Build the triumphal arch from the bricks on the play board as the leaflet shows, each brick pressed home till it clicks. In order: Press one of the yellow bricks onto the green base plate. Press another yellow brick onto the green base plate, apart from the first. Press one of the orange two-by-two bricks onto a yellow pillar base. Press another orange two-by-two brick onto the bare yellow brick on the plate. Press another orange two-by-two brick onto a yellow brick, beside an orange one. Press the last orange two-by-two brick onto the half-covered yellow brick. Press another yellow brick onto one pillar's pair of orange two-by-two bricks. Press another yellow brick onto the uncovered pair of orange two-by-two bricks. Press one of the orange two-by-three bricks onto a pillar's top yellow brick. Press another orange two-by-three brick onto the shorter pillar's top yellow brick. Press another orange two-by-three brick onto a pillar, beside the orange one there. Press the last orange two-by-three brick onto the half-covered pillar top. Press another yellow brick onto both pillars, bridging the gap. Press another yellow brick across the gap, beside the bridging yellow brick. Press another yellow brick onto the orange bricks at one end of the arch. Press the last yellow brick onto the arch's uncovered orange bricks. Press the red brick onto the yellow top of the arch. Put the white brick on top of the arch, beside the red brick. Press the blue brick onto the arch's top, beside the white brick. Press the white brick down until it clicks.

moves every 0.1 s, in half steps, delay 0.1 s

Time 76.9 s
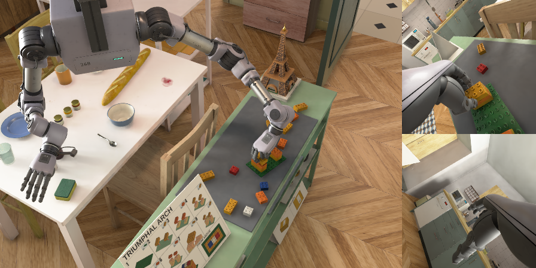C547 R354814481469571437518439423096t515488623i526605624m505606625r484606622l460602603e317814596 L554871569500600500576500565025t514475624i522435626m505435625r488457556l472460551e523783629

L498508496
L499506499
hold
L503502500
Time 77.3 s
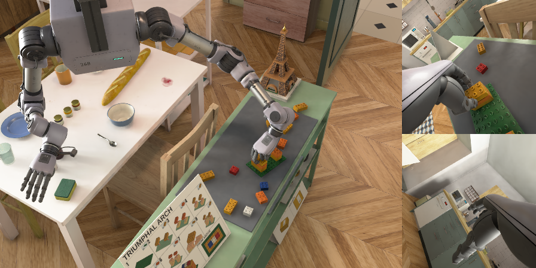C547 R354814481469571437518439423096t515488623i526605624m505606625r484606622l460602603e317814596 L553872568499600502576499565025t515475624i522435626m505435625r488457556l472460551e522785627

L503502503
L502502504
L500502506
L496502504
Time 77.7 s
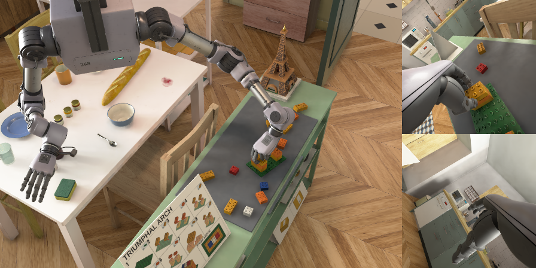C547 R354814481469571437518439423096t515488623i526605624m505606625r484606622l460602603e317814596 L553872568499600502576500565025t515475624i522435626m505435625r488457556l472460551e522785627

L496502502
L497502497
L501502496
L503504497
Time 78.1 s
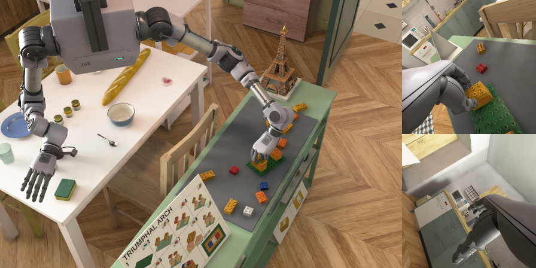C547 R354814481469571437518439423096t515488623i526605624m505606625r484606622l460602603e317814596 L553872568499600502576499565025t515475624i522435626m505435625r488457556l472460551e522785627

L501506499
L500510503
L499516504
L497522503
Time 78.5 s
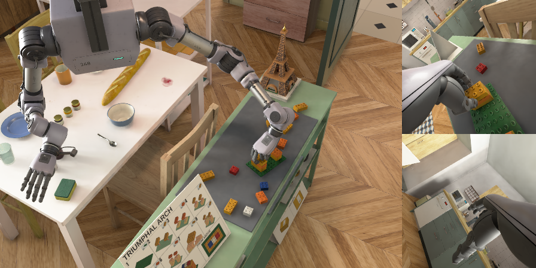C547 R354814481469571437518439423096t515488623i526605624m505606625r484606622l460602603e317814596 L553873568499600502576499565025t515475624i522435626m505435625r488457556l472460551e521785626

L496526504
L496526504
L496526504
hold
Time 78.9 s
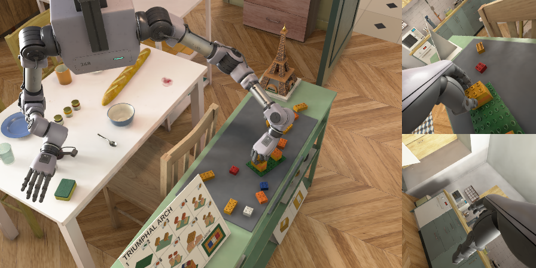C547 R355814481469571437518439423096t515488623i526605624m505606625r484606622l460602603e317814596 L553874568499600502577500564025t515475624i522435625m505435624r488457556l472460551e521786626

hold
L499512504t503466488i498519494m500515494
L500502503t501488497i499506498m500505498
L501500501500500500500t500501500i500499500m500501500
L501500501m500499500
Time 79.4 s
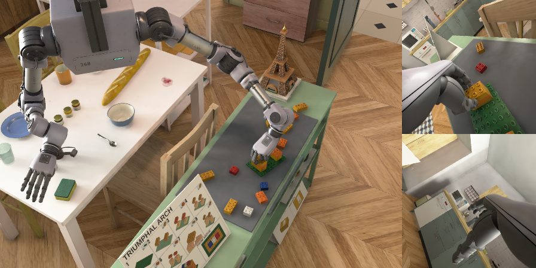C547 R354814481469571437518439423096t515488623i526605624m505606625r484606622l460602603e317814596 L553874568499600502576499564026t515476624i522435626m505435624r488457556l472460551e521786626

L500494500
L500488500t500500499i500499500
L500480500t500502500i500498500m500498500
L500472500499500499500t501505500i501493500m500493500r500501503l500501502
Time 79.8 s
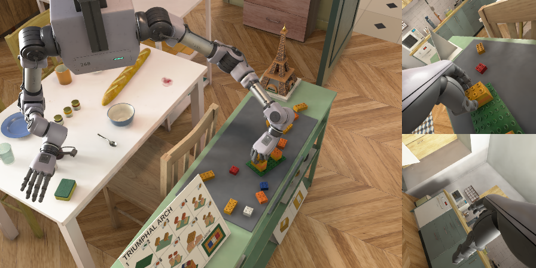C547 R354814481469571437518439423096t515488623i526605624m505606625r484606622l460602603e317814596 L553872569499600502577499564030t515478624i522433626m505433625r488457556l472460551e522785627

L501470501t500506500i501491500m500489500r500502506l501502505
L501474501497500500500t500504500m500492501r500503507l501502506
L500486500t500501500m500497501r500501506l500501505
Lr500500504l500501503
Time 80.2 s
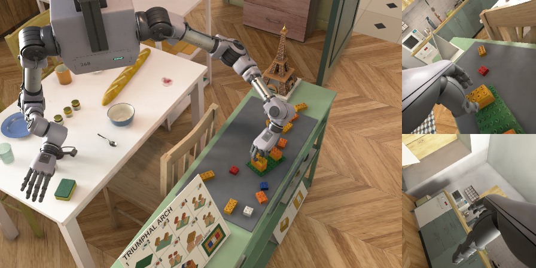C547 R354814481469571437518439423096t515488623i526605624m505606625r484606622l460602603e317814596 L553867569500600501577500564044t515483624i523425626m505424625r489460561l473462556e525779631

L500500500500500500500r500500503l500500502
Lr500500502
Ll500500501 B500501501
B497508511
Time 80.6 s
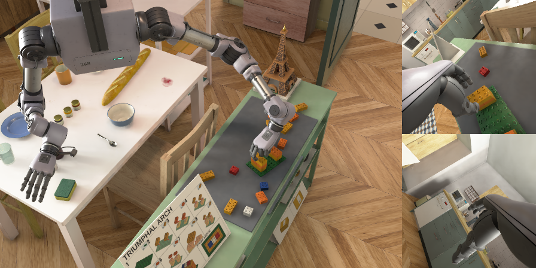C547 R354814481469571437518439423096t515488623i526605624m505606625r484606622l460602603e317814596 L553866569500600500577500564044t515483624i523424626m505424626r489460566l473462559e525778632

B493519529
B488529546
B486535555
B486533552
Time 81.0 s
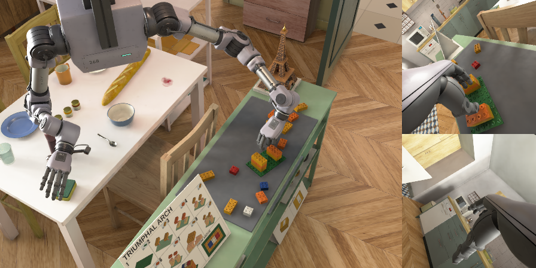C547 R374814483475571434526439425096t515488623i526605624m505606625r484606622l460602603e324814594 L564866589500600500570500571044t515483624i523424626m505424626r489460566l473462559e529779645

B490526540
B495513520
hold
hold
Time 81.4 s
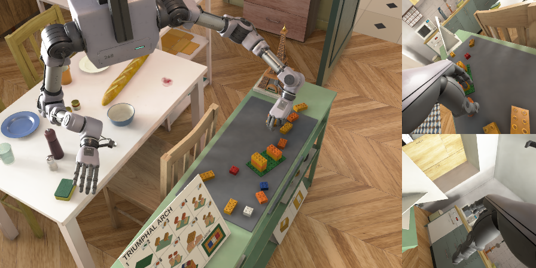C547 R395814488482571432533439428096t515488623i526605624m505606625r484606622l460602603e336814593 L574866612500600500563500578044t515483624i523424626m505424626r489460566l473462559e533778667

hold
hold
hold
hold
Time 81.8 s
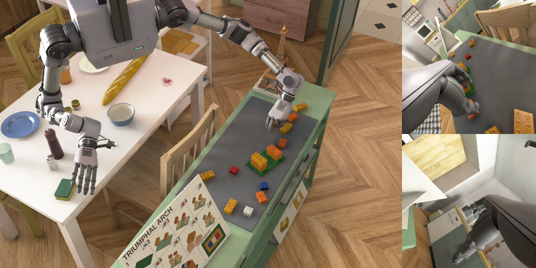C547 R394814487482571432533439428096t515488623i526605624m505606625r484606622l460602603e336814593 L573866610500600500563500577044t515483624i523424626m505424626r489460566l473462559e533779667

L492500486t500502500i500497500m500497500
L482500468500498500500t500506500i501494500m500494500
L469500446500496500500t500509500i501491500m500490500
L459502429500496500500t500511500i501490500m500489500
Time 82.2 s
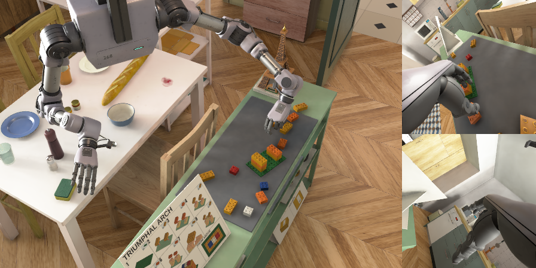C547 R394814487482571432533439428096t515488623i526605624m505606625r484606622l460602603e336814593 L569866604500600500562500578055t515488624i524418626m505418626r489460566l473462559e532781666

L451500414500496500500t500511500i501489500m500489500
L446500403500494500500t500509500i501491500m500491500
L447500405500494500500
L446502403500494500500
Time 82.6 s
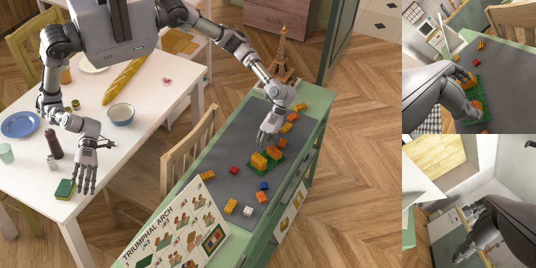C547 R394814487482571432533439428096t515488623i526605624m505606625r484606622l460602603e336814593 L560866587500600501559500580077t515499624i525407626m505407626r489460566l473462559e527788662

L446502403499494498500
L447502405
L446504403498496501500
L445506402498494501500
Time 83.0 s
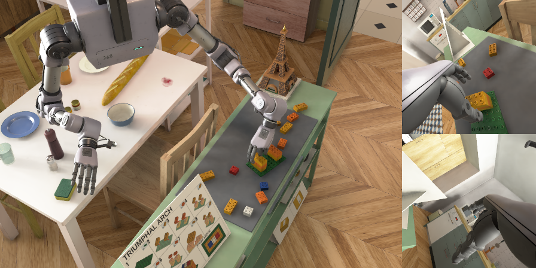C547 R394814487482571432533439428096t515488623i526605624m505606625r484606622l460602603e336814593 L549867567500600500557500582080t515501624i525406626m505406626r489460566l473462559e518801650

L446510403500494500500
L446512403500494500500
L446514403500494500500
L446516403499494498500
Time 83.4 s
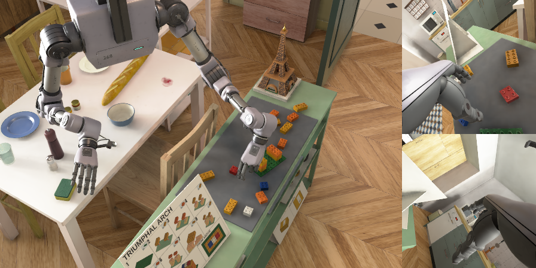C547 R394814487482571432533439428096t515488623i526605624m505606625r484606622l460602603e336814593 L537869546499600500553500585080t515501624i525406626m505406626r489460566l473462559e506810631

L446520403
L447522405499496498500
L450522413500494500500
L457526425
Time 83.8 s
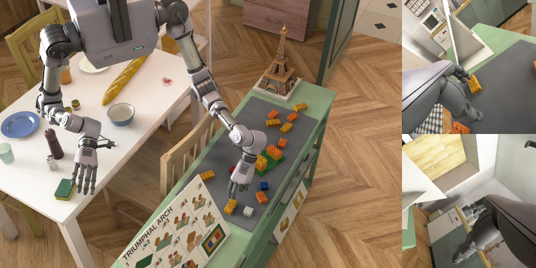C547 R394814487482571432533439428096t515488623i526605624m505606625r484606622l460602603e336814593 L526873526500600500550500587080t515501624i525406626m505406626r489460566l473462559e495811612

L470530448499498498500
L480530465499498498500
L491522484
L498514494
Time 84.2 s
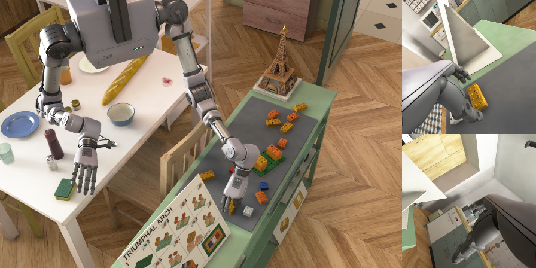C547 R394814487482571432533439428096t515488623i526605624m505606625r484606622l460602603e336814593 L520879516500600500548500588080t515501624i525406626m505406626r489460566l473462559e490808599

hold
hold
hold
L504508502t500496500i500502500m500503500
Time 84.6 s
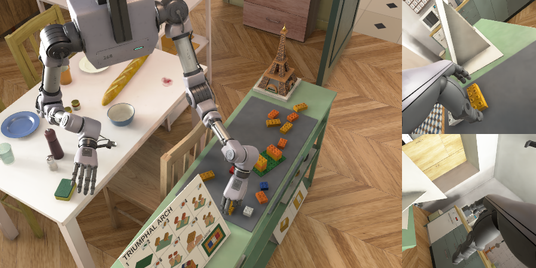C547 R394814487482571432533439428096t515488623i526605624m505606625r484606622l460602603e336814593 L520880515500600500548500588080t515501624i525406626m505406626r489460566l473462559e490807598

L506516501t500494500i500504500m500504500
L504518499m500504500
L502516499t500495500i500504500m500505500
L500512500t500495500i500504500m500505500
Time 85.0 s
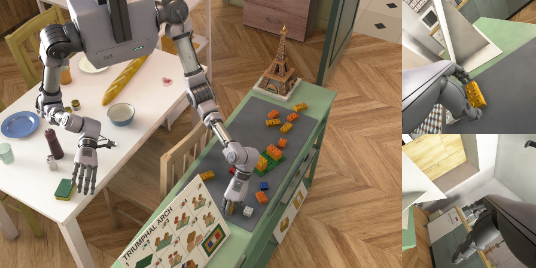C547 R394814487482571432533439428096t515488623i526605624m505606625r484606622l460602603e336814593 L521883515500600500548500588071t515495624i524409626m505409626r489460566l473462559e491806596

L500508500t500495500i500504500m500505500
Lt500495500i500504500m500505500
Lt500495500i500504500m500505500
Lt500501500i500504500m500500499
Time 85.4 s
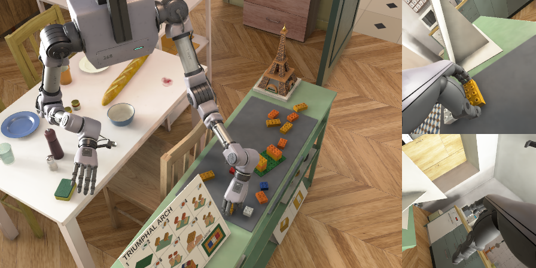C547 R394814487482571432533439428096t515488623i526605624m505606625r484606622l460602603e336814593 L521885515500600500548500588062t515491624i524414626m505415626r489460566l473462559e491806595

Lt500499500i500499500m500501499
Lt501482498i500507499m500509498r500500499l500500499
Lt502464493i499515499m500517497r500500497l500500497
L500498500t504453487i498523497m500523495
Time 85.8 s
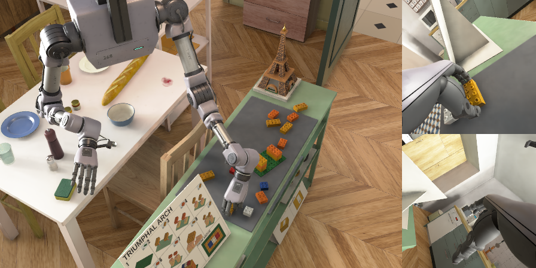C547 R394814487482571432533439428096t515488623i526605624m505606625r484606622l460602603e336814593 L521885515500600500548500588059t515490624i524416625m505416625r489460565l473462559e491806595

L500494500t504455487m500523494r500500497
L500486500t505454486i498525496m500525494r500500497l500500498
L502478503l500500498
L509472513500496500500r500500497l500500498
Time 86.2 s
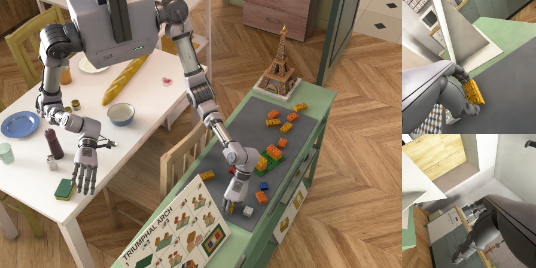C547 R394814487482571432533439428096t515488623i526605624m505606625r484606622l460602603e336814593 L521883515500600500548500588057t514488624i524416625m505416625r489460561l473462556e491806596

L520466525502488499500i498524496r500499497l500500498
L531466544502478499500
L545466559500470500500t506454485r500499497l500499498
L551468572500466500500
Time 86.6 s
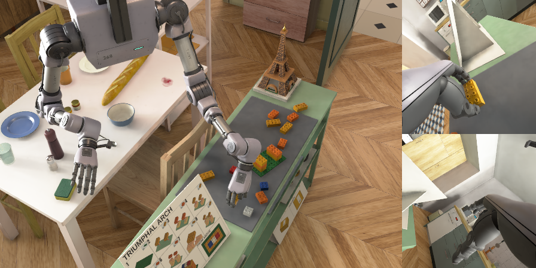C547 R394814487482571432533439428096t515488623i526605624m505606625r484606622l460602603e336814593 L526876522501600500538500593057t514488624i524416625m505416625r488459558l473462554e491810605

L557468577500462500500
L558472579500460500500r500499499l500499499
L558474579500460500500
L558476579500460500500
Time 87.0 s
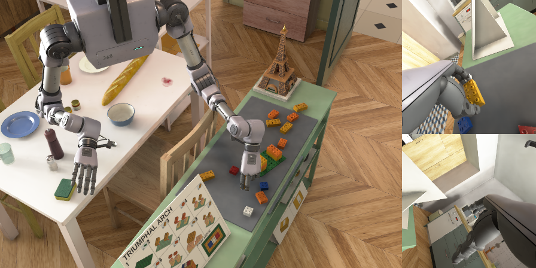C547 R394814487482571432533439427096t515488623i526605624m505606625r484606622l460602603e335814593 L537869538501600500511500599057t515488624i524416625m505416625r488458556l473461552e494814624

L560480580500460500500r500499500l500499499
L558484579500462500500
L558488579500460500500
L557494577500460500500
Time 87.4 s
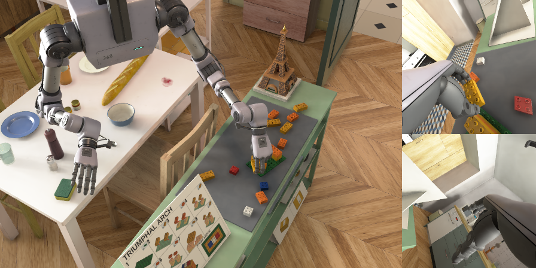C547 R394814487482571432533439427096t515488623i526605624m505606625r484606622l460602603e335814593 L550865555500600500482500598057t515488624i524416625m505416625r488457556l472460551e501812644

L558500579500460500500
L558506579500462500500
L557512577500462500500
L551518572500464500500
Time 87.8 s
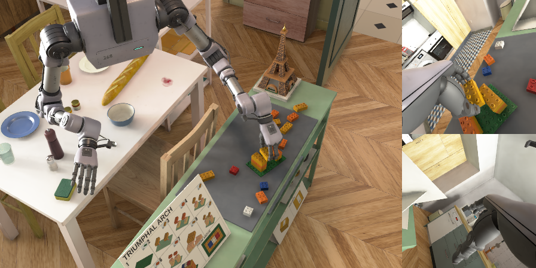C547 R394814487482571432533439428096t515488623i526605624m505606625r484606622l460602603e335814593 L562865572500600500455500589057t515488624i524416625m505416625r488457556l472460551e507805659

L544522562500468500500
L531522544500478500500
L523520528500486500500
L512516513502492499500
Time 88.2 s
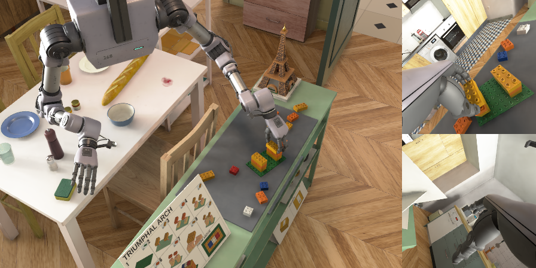C547 R394814487482571432533439428096t515488623i526605624m505606625r484606622l460602603e335814593 L571869583499600500438500578057t515488624i524416625m505416625r488457556l472460551e510801667

L503510505
hold
hold
hold
L498504501
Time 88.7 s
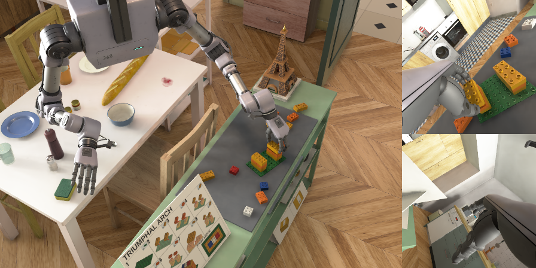C547 R394814487482571432533439428096t515488623i526605624m505606625r484606622l460602603e336814593 L572871585500600500436500577057t515488624i524416625m505416625r488457556l472460551e509801667

L498510504502500499500
L499510506
L501506502
L501504502
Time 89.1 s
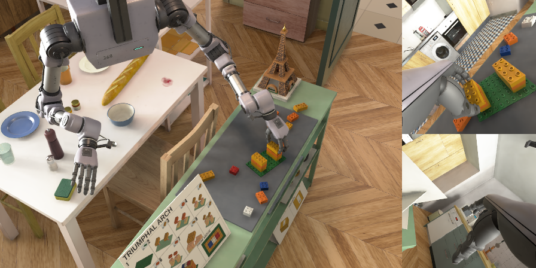C547 R394814487482571432533439428096t515488623i526605624m505606625r484606622l460602603e336814593 L572873585500600501436499577057t515488624i524416625m505416625r488457556l472460551e509802666

L501504504
L498504504
L495504503
L494504499
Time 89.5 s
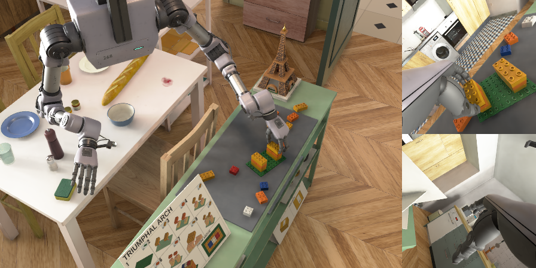C547 R394814487482571432533439428096t515488623i526605624m505606625r484606622l460602603e336814593 L572873585501600501436500577057t515488624i524416625m505416625r488457556l472460551e509802666

hold
L498504497
L500504497
L501504502
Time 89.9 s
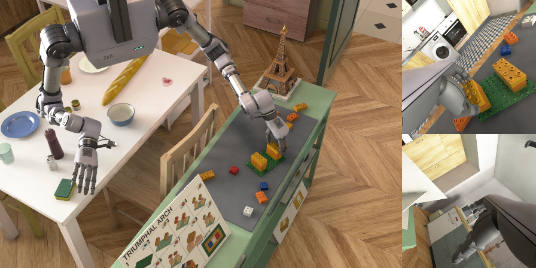C547 R394814487482571432533439428096t515488623i526605624m505606625r484606622l460602603e336814593 L572873585501600501436500577057t515488624i524416625m505416625r488457556l472460551e508802666

L501504504
L498508504
L495512503
L493518505501498502500
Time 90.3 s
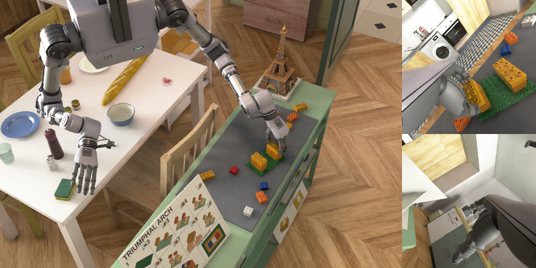C547 R394814487482571432533439428096t515488623i526605624m505606625r484606622l460602603e336814593 L572873585501600501436500577057t515488624i524416625m505416625r488457556l472460551e508802666

L493526507502498503500
L490532510
L488536511502498503500
L489532513
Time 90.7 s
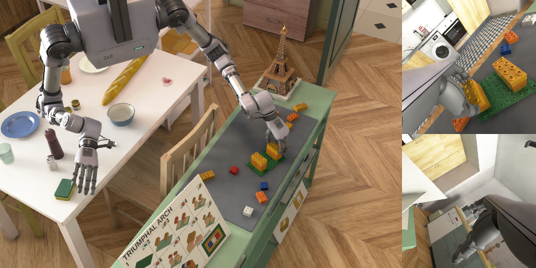C547 R394814487482571432532439428096t515488623i526605624m505606625r484606622l460602603e336814593 L572874585500600501435499576057t515489624i524417625m505417625r488457556l472460551e508803666

hold
hold
L495516506501500502500t502475496i499512499m500512498
L498502501500500500500t499500500i500501500m500501500
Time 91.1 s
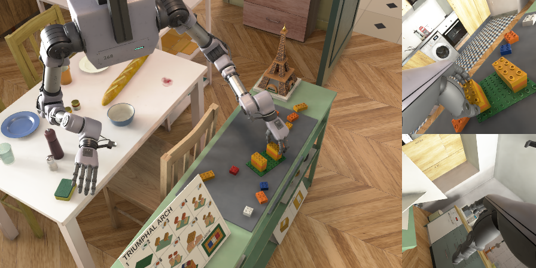C547 R394814487482571432532439428096t515488623i526605624m505606625r484606622l460602603e336814593 L572874585501600501435500576057t515489624i524417625m505417625r488457556l472460551e508803666

L500500500t500501500i500499500m500499500
L500500500
L500498500t501500500i500499500
L498496501m500499500
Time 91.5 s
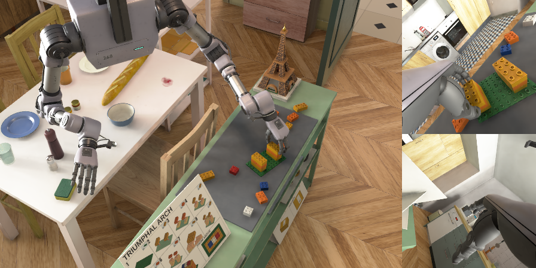C547 R394814487482571432533439428096t515488623i526605624m505606625r484606622l460602603e336814593 L572874585501600501435500576062t515492624i524415625m505415625r488457556l472460551e508803666

L500490500t500504499i500495500m500496500
L500482500t500508499i501493500m500491500r500502504l500501504
L505468504500496500500t500509500i501491500m500490500r500503506
L508458511500492500500t500504500i500495500m500494500r500503507l500501504
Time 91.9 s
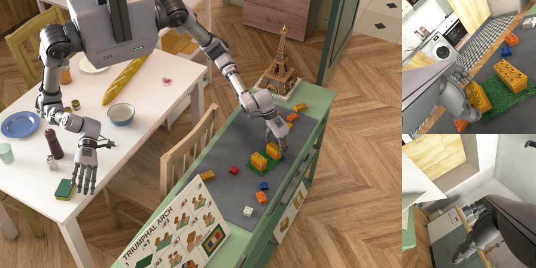C547 R394814487482571432533439428096t515488623i526605624m505606625r484606622l460602603e336814593 L572871585501600501435500576073t515497623i525409625m505409625r488458558l472461553e509801667

L514466520500486500500t500500501i500499500m500499500r500501506l500501504
L517482524500480500500i500502500m500502500r500500504l500501504
L520504528500476500500m500503500
L522518531500474500500i500502500r500500501l500501502
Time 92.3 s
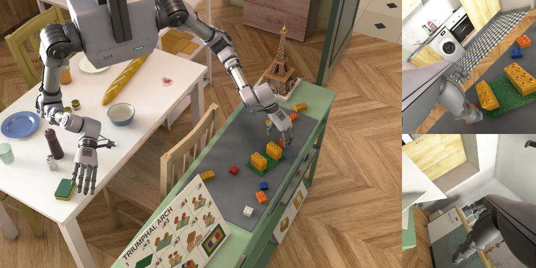C547 R394814487482571432533439428096t515488623i526605624m505606625r484606622l460602603e336814593 L575865589501600501427500568077t515499624i525407625m505406625r489460565l473462558e513796672

L523530533498474501500
L523538533498474501500
L520540528500476500500
L519540523500478500500
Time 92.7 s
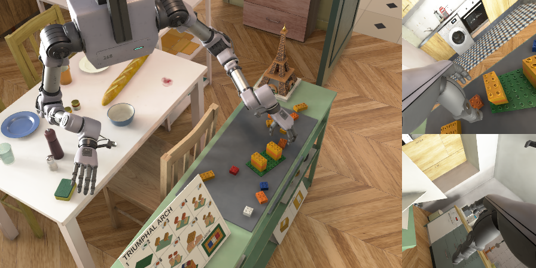C547 R394814487482571432533439428096t515488623i526605624m505606625r484606622l460602603e336814593 L580872596500600500415500553076t515499624i525408625m505408625r489460566l473463559e511798671

L514538517500484500500
L509532513502490499500
L503522505
L501514502
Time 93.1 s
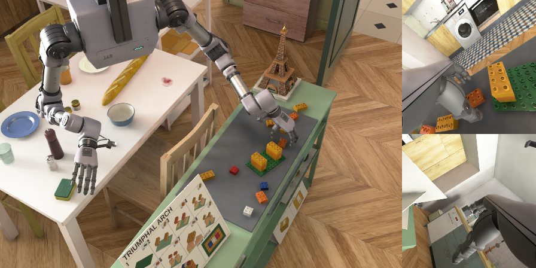C547 R394814487482571432533439428096t515488623i526605624m505606625r484606622l460602603e336814593 L583879600500600500410500543076t515499624i525408625m505408625r489460566l473463559e508802666

hold
hold
hold
L500498500t500497500i500504500m500504500
Lt500495500i499506500m500505500
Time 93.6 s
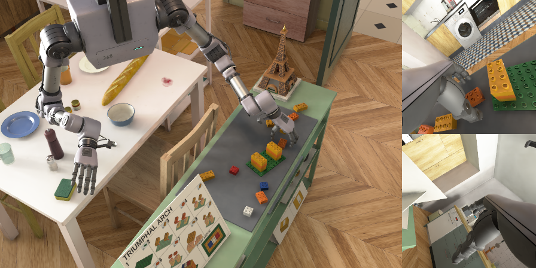C547 R394814487482571432533439428096t515488623i526605624m505606625r484606622l460602603e336814593 L583880600500600500410500543074t515498624i525409625m505409625r489460566l473463559e508803666

Lm500505500
L500502500t500496500i499506500m500505500
Lt500496500i499505500m500505500
Lt500496500i499505500m500505500
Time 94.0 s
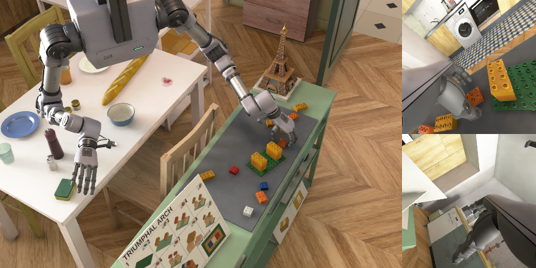C547 R394814487482571432533439428096t515488623i526605624m505606625r484606622l460602603e336814593 L583880600500600500410500543063t515493624i524416625m505414625r489460566l473463559e508803666

Lt500496500i500505500m500505500
Lt500496500i500505500m500505500
L500508500t500496500i500505500m500505500
L498516501499502498500t500496500i500505500m500505500
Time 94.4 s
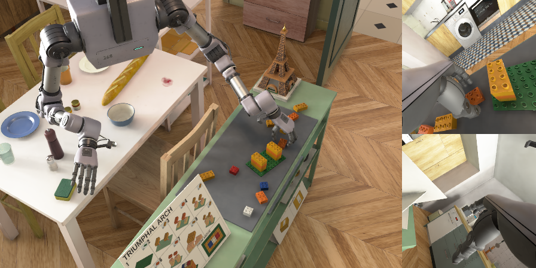C547 R394814487482571432533439428096t515488623i526605624m505606625r484606622l460602603e336814593 L583881600500600500410500543051t515488624i523423625m505421625r489460566l473463559e508803665

L498518501t500496500i500505500m500504500
L500516500t500496500i500505500m500504500
L502512499t500495500i500505500m500504500
L500508500t500495500i500505500m500504500
